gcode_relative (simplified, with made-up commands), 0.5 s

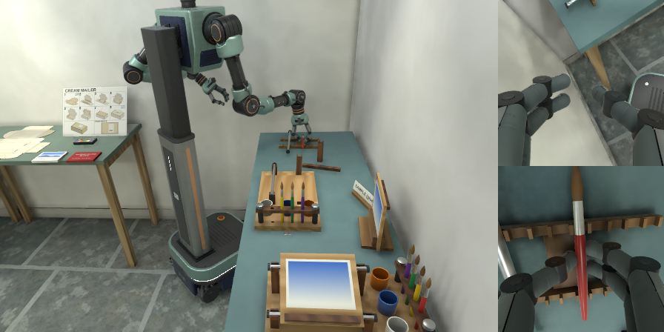R 469 -283 27, 10 -12 -99, 67 -72 15, 6, tips 0 -12 145, 12 11 146, -12 11 146. L 284 154 191, 44 -57 -70, -90 -27 -34, 22, tips 0 20 146, 12 -19 147, -12 -19 146. Base. Camera -733 -1390 767, 53 70 -48, 78 -63 -6

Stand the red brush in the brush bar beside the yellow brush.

T1 G91 G1 X-25.7 Y-28.4 Z72.4 A-7.8 B-2.9 C24.8 S0.0
T2 G91 G1 X0.0 Y0.2 Z0.0 A0.0 B0.0 C0.0 S21.6
